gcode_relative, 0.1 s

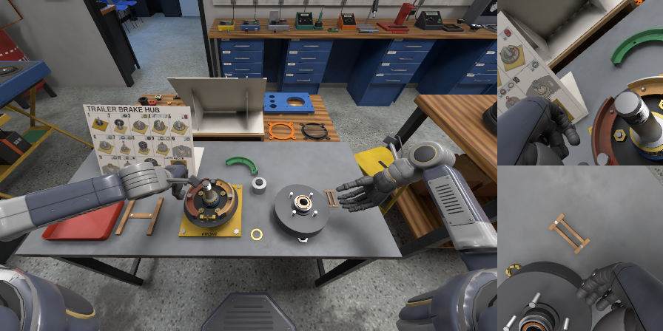R 430 -299 151, -5 90 -44, 8 -43 -90, 64, tips 15 8 124, 21 86 126, 4 86 125, -12 86 122, -28 89 109. L 454 214 142, -1 1 -100, -100 1 1, 10, tips 17 -29 107, 18 -65 107, 6 -44 74, -10 -41 66, -21 -39 59. Base. Head 0 50. Camera 110 0 677, 64 0 -77, 0 -100 0

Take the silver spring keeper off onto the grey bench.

T1 G91 G1 X0.0 Y0.0 Z0.0 A0.0 B0.0 C0.0 S64.0
T2 G91 G1 X0.6 Y-1.1 Z-7.8 A0.0 B0.0 C0.0 S10.4
